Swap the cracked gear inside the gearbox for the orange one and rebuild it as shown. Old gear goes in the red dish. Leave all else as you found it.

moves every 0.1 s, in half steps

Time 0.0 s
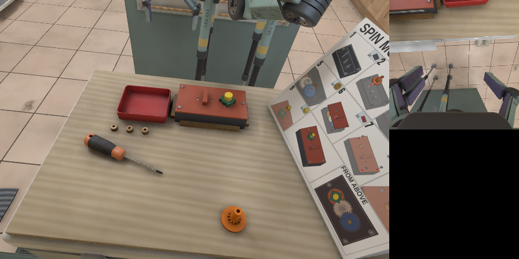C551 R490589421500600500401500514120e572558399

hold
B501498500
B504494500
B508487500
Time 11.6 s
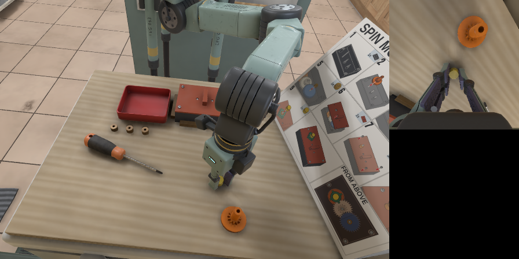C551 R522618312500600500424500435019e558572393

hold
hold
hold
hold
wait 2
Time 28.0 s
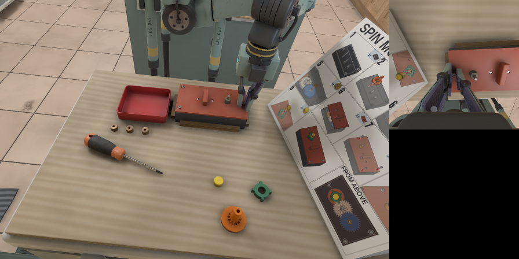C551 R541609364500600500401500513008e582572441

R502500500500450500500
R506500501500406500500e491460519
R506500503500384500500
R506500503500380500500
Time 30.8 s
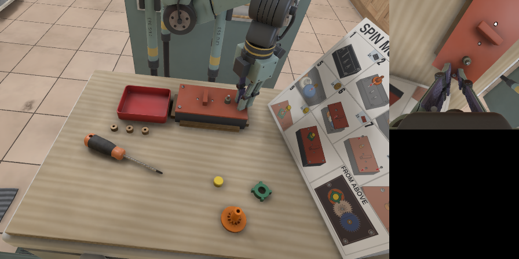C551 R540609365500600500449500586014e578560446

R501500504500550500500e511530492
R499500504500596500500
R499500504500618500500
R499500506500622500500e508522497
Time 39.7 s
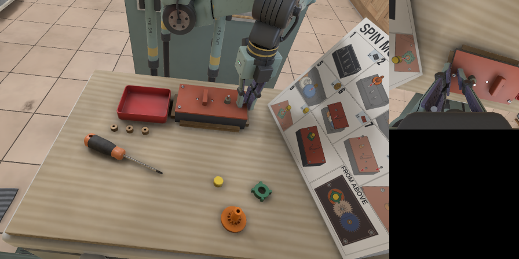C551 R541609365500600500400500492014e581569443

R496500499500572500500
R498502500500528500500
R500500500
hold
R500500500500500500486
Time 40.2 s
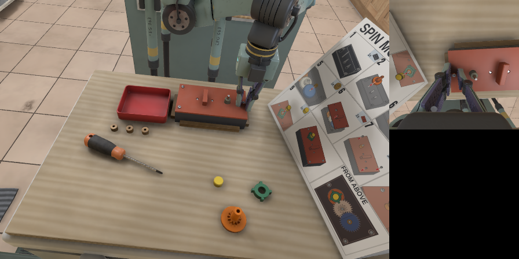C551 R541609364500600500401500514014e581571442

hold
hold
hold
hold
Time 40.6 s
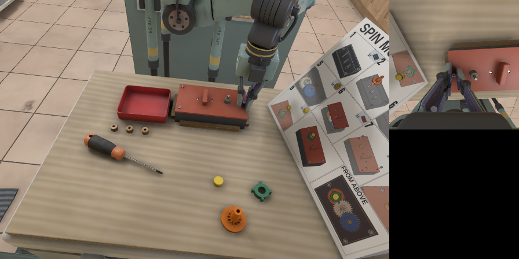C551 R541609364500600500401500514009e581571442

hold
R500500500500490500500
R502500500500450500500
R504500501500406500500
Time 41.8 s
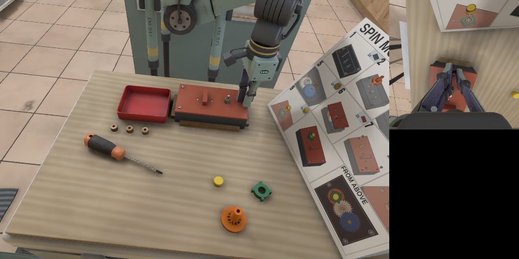C551 R543609366500600500511500401008e578561448

R497500504500378502500e502506502
R497500504500376500500e498498502
R494500503500378500500e500498500
R494500503500378500500e502504498
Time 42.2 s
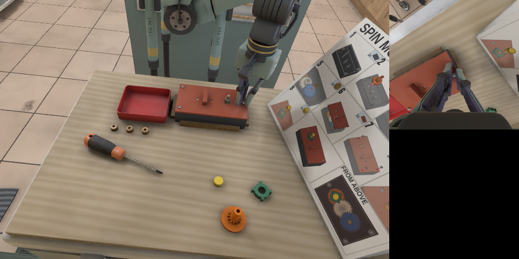C551 R542609367500600500590500456008e578561449

R494500501500378500500e499500496
R494500499500376500500e499500496
R494500499500376500500e499500496
R494500497500378502500e497496496
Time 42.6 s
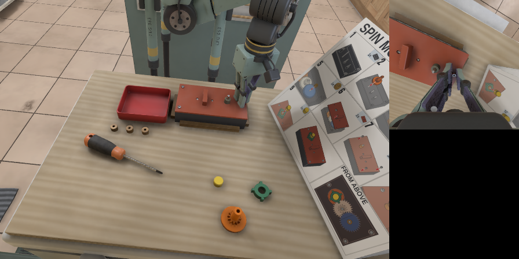C551 R540609367500600500590500543008e578561448

R495500495500380502500e501502494
R495502495500378500500e503508490
R497502494500376500500e499498494
R499502494500376500500e499500494
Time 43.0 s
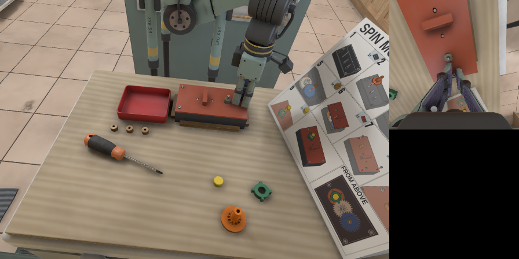C551 R540608366500600500523500597008e578561447

R501502494500376500500e501504494
R501502494500384500510e501504494
R501502496500428500506
R500502498500474500500
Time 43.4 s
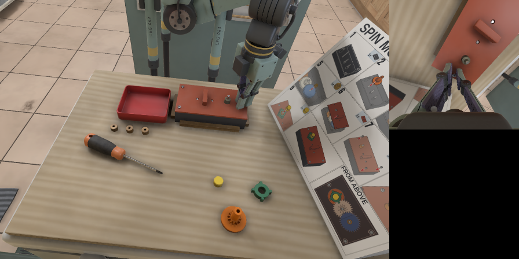C551 R540608365500600500450500587011e578561446

R500502500
R500500500500508500500
R500500502500550500500
R499500504500596500500e516548486
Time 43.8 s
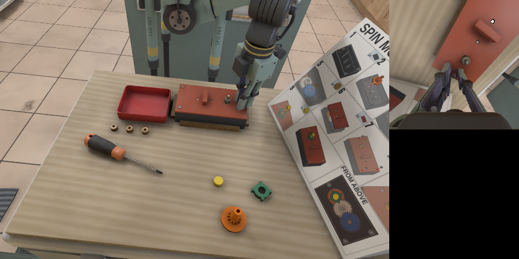C551 R540609365500600500461500592014e579562446

R499500506500618500500
R501500506500622500500e508524497
R503500508500624500500e501502506
R503500508500622500500e501502506
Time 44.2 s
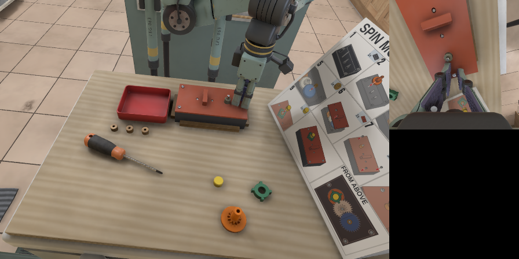C551 R540609367500600500546500589014e581568445

R503500506500624500500e501500506
R504500503500624500500e502506502
R506500501500624500500e501498504
R506500499500622500500e499492506
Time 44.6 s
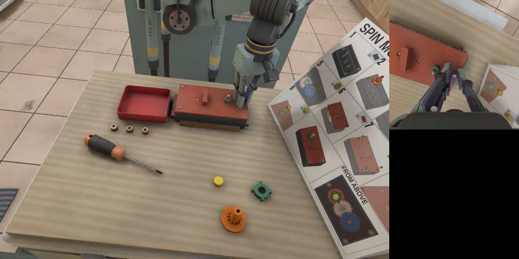C551 R541609367500600500598500518014e581569445

R506500499500620500500e500500502
R506500499500622500500e501500504
R506500497500622500500e502504500
R505498495500624500500e500498500
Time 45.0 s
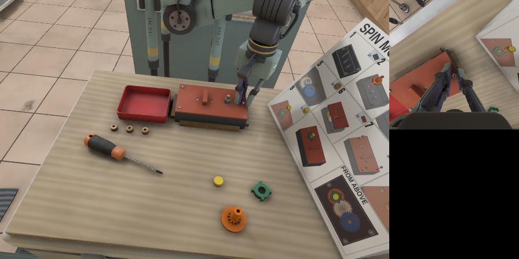C551 R542608367500600500576500435014e581569446

R503500494500622500500e498492502
R503500494500622500500e500498498
R501500494500622500500e500498498
R499500494500620500500e501506492
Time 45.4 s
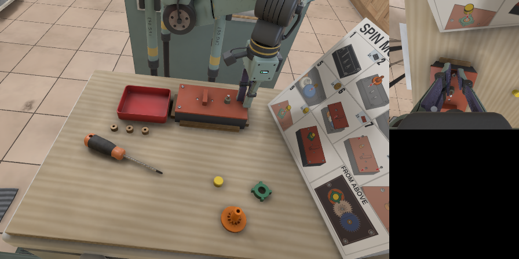C551 R543608366500600500497500400014e581568445

R497500494500624500500e499500494
R495500495500622502500e499500494
R495500495500624500500e499498496
R496500497498620500500e498494498
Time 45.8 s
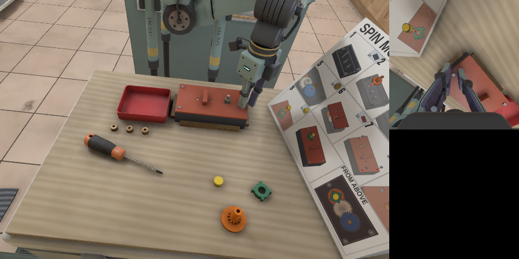C551 R542608365500600500419500441014e581568443

R496500499500620500500e499500494
R494500499500616500500
R496500499500574500500
R498500500500528500500
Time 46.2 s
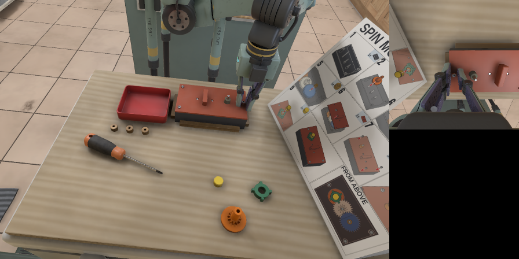C551 R541608364500600500400500509014e581572441

hold
R500500500
R500500500500500500486
R500500500
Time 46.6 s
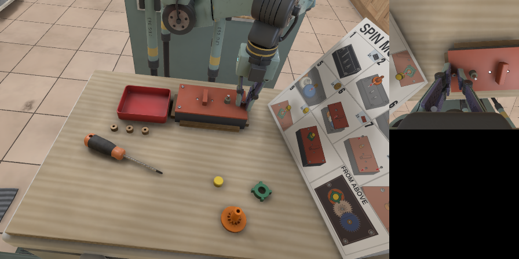C551 R541608364500600500401500514012e581572441

hold
hold
hold
hold
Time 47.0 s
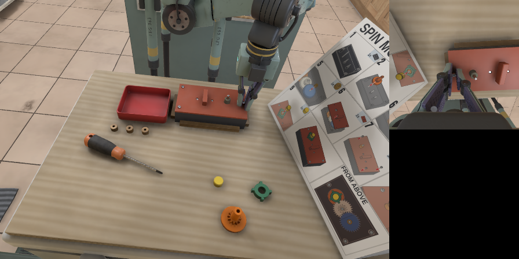C551 R541608364500600500401500514008e581572441

R500500500500492500500
R504500499500450500500e494474513
R506500501500404500500
R506500501500384500500
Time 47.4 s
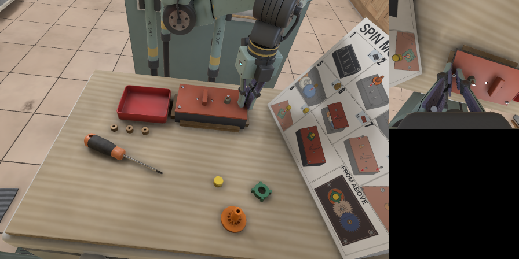C551 R541608365500600500405500468008e580567444

R506500503500380500500
R504500503500378500500e492474517
R505500505502376500500e495484511
R503500506502378500500e499494506
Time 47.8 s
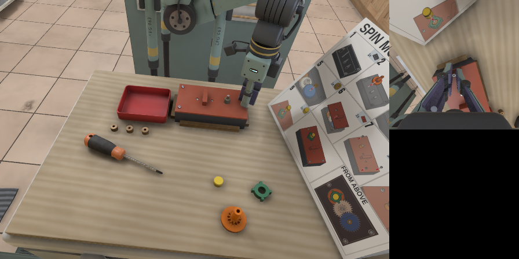C551 R542608365500600500465500406007e578561447

R501500506500376500500e503506504
R501500506500376500500e501502506
R499500506500378500500e499498504
R497500504500378500500e499496504
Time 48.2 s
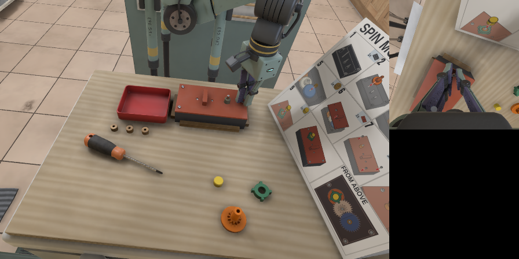C551 R542608367500600500552500415007e578561449

R497500504500380500500e498496502
R496500503500378500500e500502498
R494500503502378500500e503508496
R494500501500376500500e498496498
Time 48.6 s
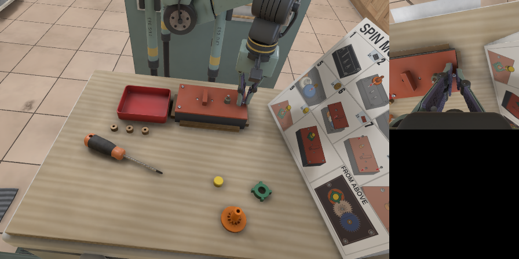C551 R541608368500600500599500488007e579561449

R494500499500378500500e500498498
R496500499500376500500e499502496
R496500497500376500500e499500496
R495500495500376500500e501504494
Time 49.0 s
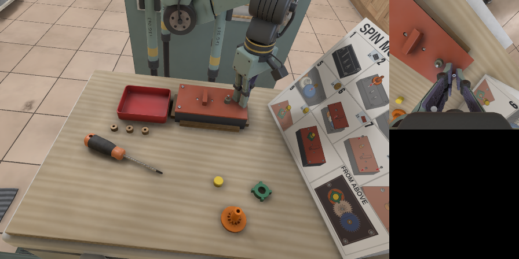C551 R540608367500600500572500570007e578561448

R497500494500376500500e503508490
R499500494500378500500e499498494
R499500494500376500500e499498494
R501500494500374500500e499500494
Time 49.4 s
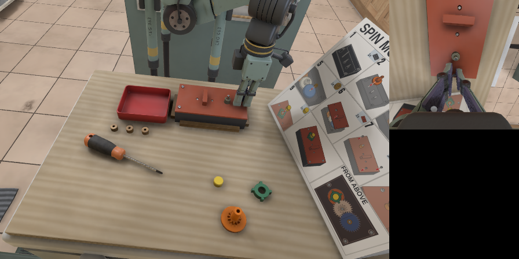C551 R540608366500600500491500600007e578561446

R501500494500384500500e499500494
R501498496500426500500
R500500500500472500500
R500500500
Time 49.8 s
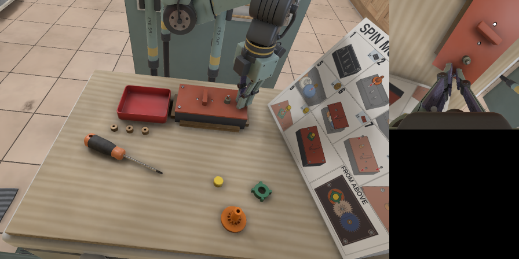C551 R540608365500600500448500585007e578560446

hold
R500500500500502500510
R500500500500500500508
R500500500500500500500
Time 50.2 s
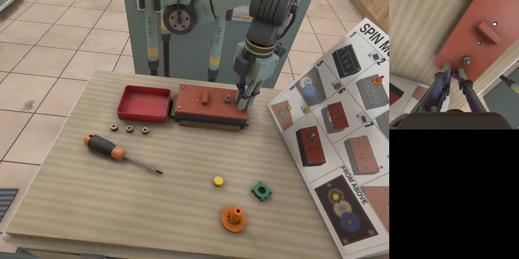C551 R540608365500600500448500586016e578560446

hold
hold
hold
R500478500e499500496
R500456500500508500503e501504490
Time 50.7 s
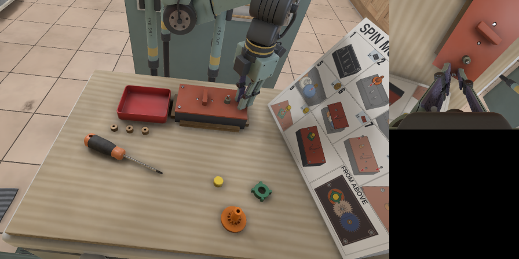C551 R540606365500600500449500586016e578560446

R496454503500542500500e506518483
R492464503500582500500e509528475
R486474504500604500500e502510482
R480478505500612500500e498500486
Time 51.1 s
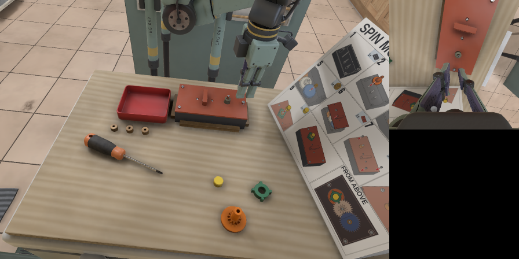C551 R539599366500600500486500599019e579564442

R473482508500618498500e495490491
R471488510500618498500e496496488
R469492510500616500500e497498490
R467494510500616500500e497498490
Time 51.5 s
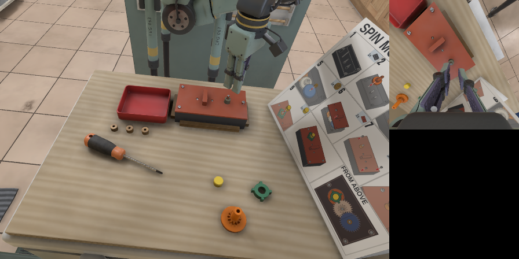C551 R532595368500600500574500568019e578563440

R467498510500616500500e499500490
R467500510502618500500e496496488
R469502510502616500500e498500486
R467502510500616500500e500506484
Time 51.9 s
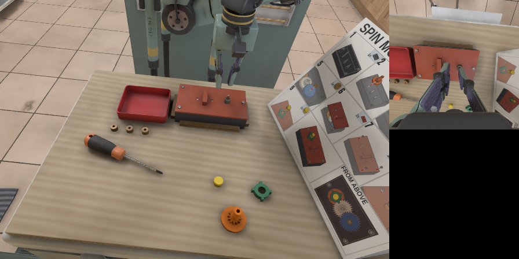C551 R525595370501600500599499489019e578562437

R467504510500618502500e498502488
R469506510500616502500e498504486
R469506510500618500500e498506482
R467506509500618500500e496500484
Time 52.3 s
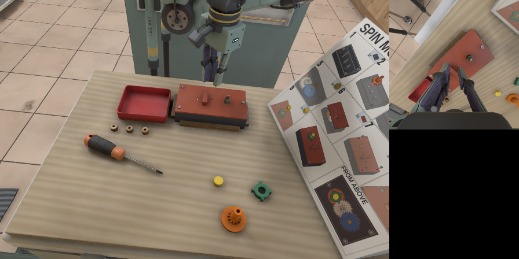C551 R518596372500600500557500418019e577563434

R467508510500620500500e496500484
R469510510500616500500e498506482
R469510510500616502500e496502484
R467510509502618502500e494496485
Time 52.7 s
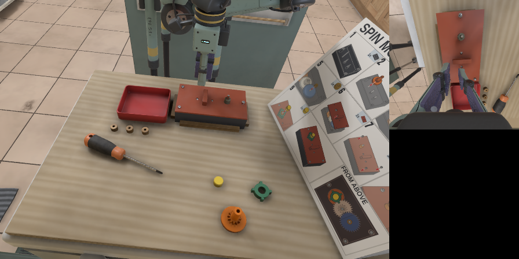C551 R512598374500600500474500404019e577564431

R469510510500618500500e495504478
R469514510500618500500e497508478
R471514510500616500500e497512476
R471514510500616500500e494514473
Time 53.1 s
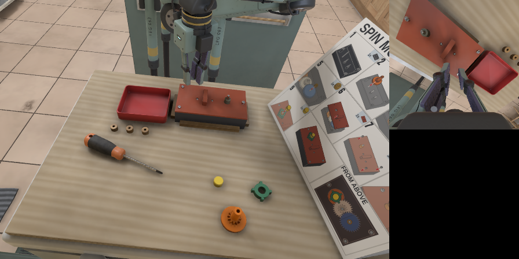C551 R505600376500600500410500457019e576565426

R473516508500614500500e495508480
R477518507500606500500e494498489
R483518506500592500500e497502490
R488520504500572500500e502518486
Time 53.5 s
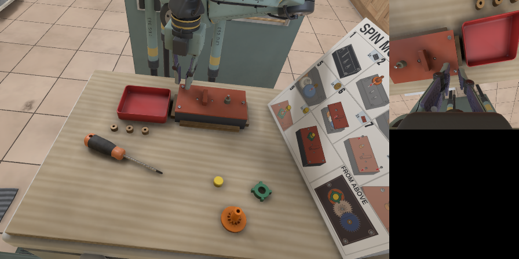C551 R500604378501600500405501532019e575566423

R494522501500542502500e502526486
R498522500e503520494
R500514500e502508500
hold
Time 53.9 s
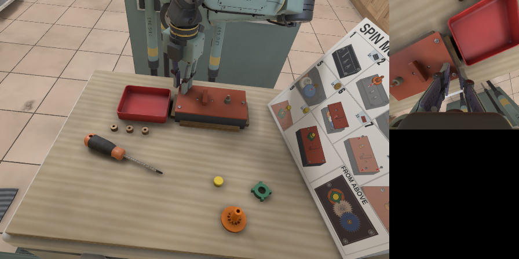C551 R499608378500600500413500549019e575570421

hold
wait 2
R500502500500500500495
R500504502502500500481
hold
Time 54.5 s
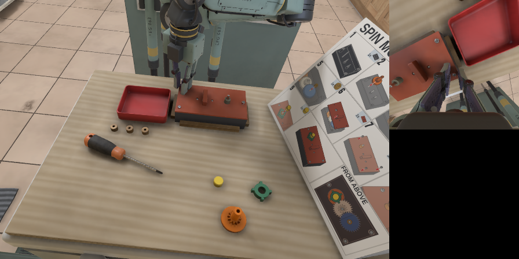C551 R499609378500600500413500549014e576570421

R500500500
hold
hold
hold
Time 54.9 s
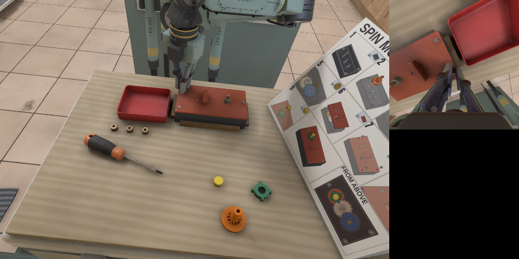C551 R499609378500600501413500549008e575570421

R500500500498492498500
R504500499498450498500
R506500497500404500500e493444539
R506500499500382500500
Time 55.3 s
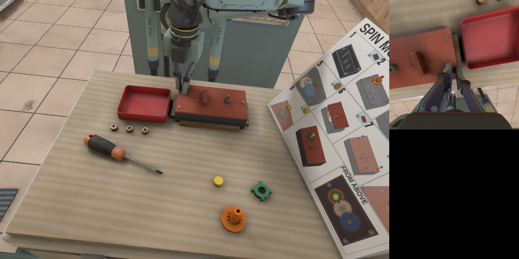C551 R500609378500600500401500516008e575564425

R506500499500378500500e492460531
R506500501500380500500e500490514
R506500503500378500500e503502506
R504500503500376498500e504504503
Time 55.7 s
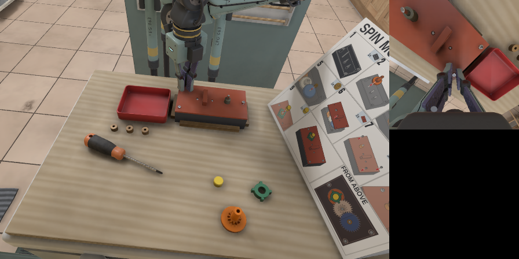C551 R501609378500600500426500433008e574559430

R505500505500376498500e503504504
R503500506500378500500e499496508
R503500506500376500500e499494508
R501500506500376500500e501500504
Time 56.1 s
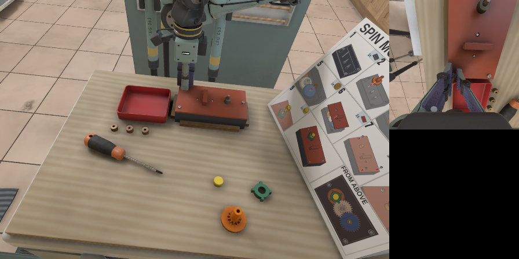C551 R501609380500600500506500400008e575559431

R499500506500378500500e502504500
R499500504500378500500e500502500
R497500504500382500500e498498500
R496500503500384500500e498496498
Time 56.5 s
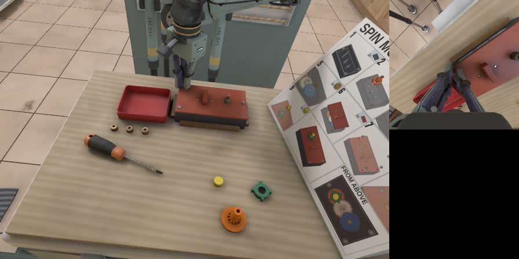C551 R501609381500600500581500441008e575559432

R494500503500382500500e499498496
R494500501500380500500e499502492
R494500501500378500500e499504492
R494500499500378500500e499502492
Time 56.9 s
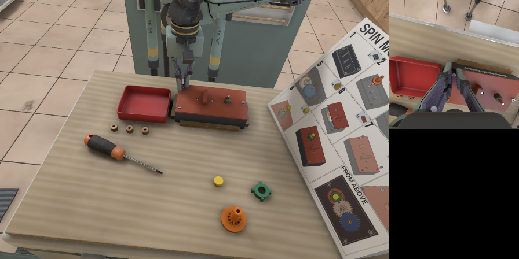C551 R500609381500600500597500523008e574559430

R496500497500374500500e497500492
R496500497500378500500e497498494
R497500494500378500500e497498494
R497500494500378500500e499500494
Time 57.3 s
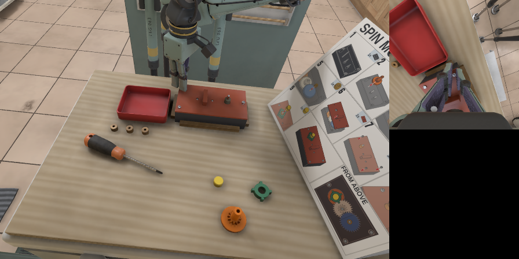C551 R499609380500600500541500591008e574559429

R499500494500380500510e501506492
R499500496500418500506e501504496
R500500498500466500500
hold
